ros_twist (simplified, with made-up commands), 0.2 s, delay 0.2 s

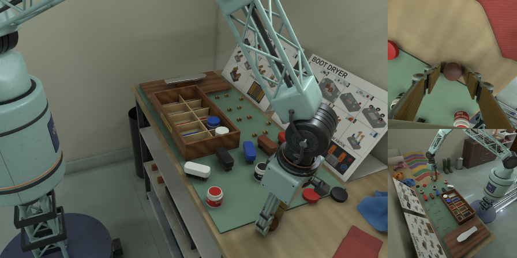R 654 -568 832, 0 18 -98, -93 -37 -7, 65. Base. Camera 229 -1028 1525, 32 76 -56, 92 -39 0

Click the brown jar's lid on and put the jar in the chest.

twist: {linear: {x: 0.000, y: 0.000, z: 0.000}, angular: {x: 0.00, y: 0.00, z: 0.00}}
gripper: {position: 0.025}
cmd_vel: {linear: {x: 0.000, y: 0.000}, angular: {z: 0.00}}
